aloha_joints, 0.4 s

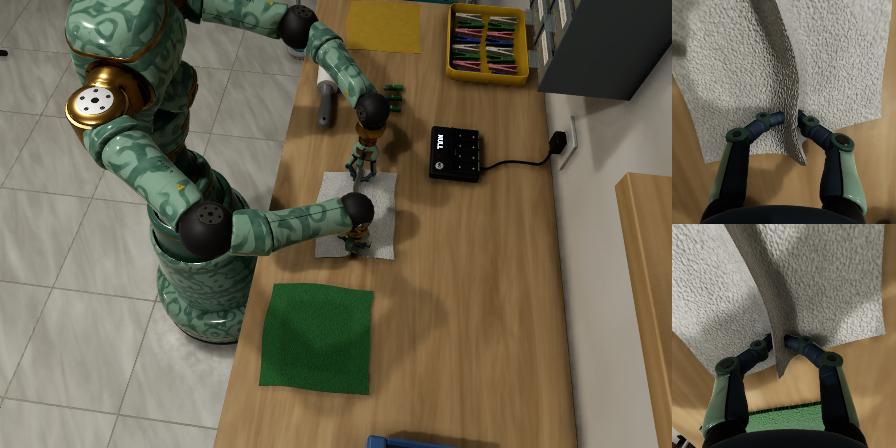R joints 89 43 -104 76 97 -67 43, 477 -203 15, 3 14 -99, 98 -21 0, 3, tips 0 -11 96, 0 3 93. L joints 78 11 -85 61 -89 72 -145, 469 -42 15, -7 -33 -94, -98 21 0, 3, tips 0 11 96, 0 -2 93. Torso joints 373. Camera 497 -662 920, -6 48 -87, 99 13 0
[1.362, 0.184, -1.490, 1.068, -1.556, 1.249, -2.531, 0.03, 0.000, 0.011, 0.096, 0.000, -0.002, 0.093, 1.561, 0.751, -1.811, 1.323, 1.691, -1.164, 0.754, 0.03, 0.000, -0.011, 0.096, 0.000, 0.003, 0.093, 0.373]

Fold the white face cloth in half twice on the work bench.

[1.397, 0.200, -1.485, 1.113, -1.566, 1.259, -2.480, 0.00, 0.000, -0.001, 0.090, 0.000, 0.011, 0.086, 1.597, 0.776, -1.801, 1.372, 1.662, -1.170, 0.768, 0.00, 0.000, 0.003, 0.089, 0.000, -0.011, 0.086, 0.373]
